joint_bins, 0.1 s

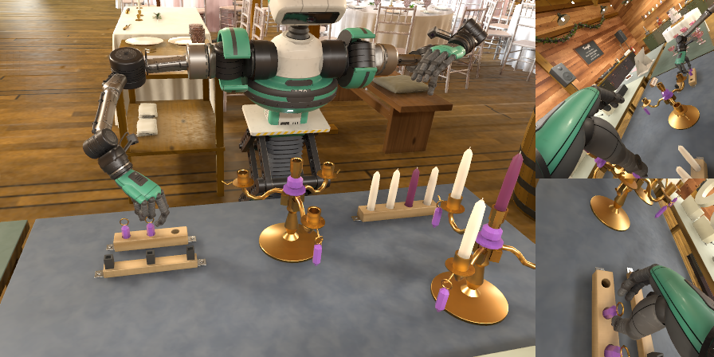R joints 86 89 -93 85 130 -62 -80, 440 -473 83, 0 0 -100, 50 86 0, 32, tips 15 24 125, 24 70 126, 6 70 125, -10 40 66, -22 39 59. L joints 127 105 -90 124 141 -62 -40, 382 263 392, 25 -44 -87, -43 75 -50, 96, tips 15 12 123, 21 -106 124, 4 -106 125, -13 -107 122, -28 -104 102. Torso joints 207. Base. Camera 1386 -409 716, -85 21 -49, 22 97 4

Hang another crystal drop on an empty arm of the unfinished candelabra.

125 127 127 127 129 131 126 59 128 129 128 128 126 128 128 127 128 128 128 128 128 128 128 128 128 128 128 128 128 128 255 128 128 128 128 128 128 128 128 128 128 128 128 128 128 128 128 128 128 128
